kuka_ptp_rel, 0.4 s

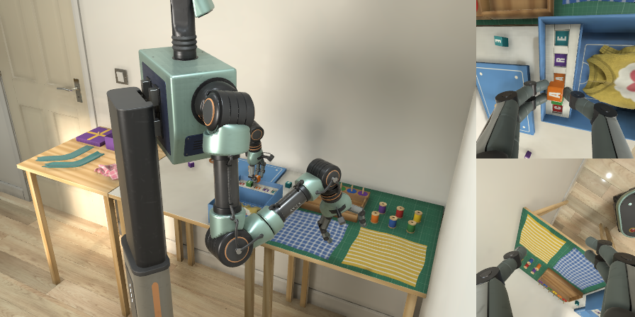R joints -11 12 128 10 -91 -153, 434 -269 1049, 42 0 -91, -85 34 -40, 92, tips 0 -55 146, 12 54 147, -12 54 147. L joints 0 14 95 7 -86 38, 456 343 922, 16 12 -98, -79 -58 -20, 20, tips 0 18 145, 12 -18 146, -12 -19 146. Torso joints 916. Base. Camera -313 -1114 1819, 38 81 -44, 91 -42 0

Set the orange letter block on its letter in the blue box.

R: PTP_REL {A1 -0.02, A2 0.08, A3 -0.01, A4 0.07, A5 0.03, A6 0.05}
R: GRIP(92.0)
L: PTP_REL {A1 0.80, A2 -1.60, A3 -4.60, A4 -1.61, A5 3.59, A6 -0.69}
L: GRIP(5.2)
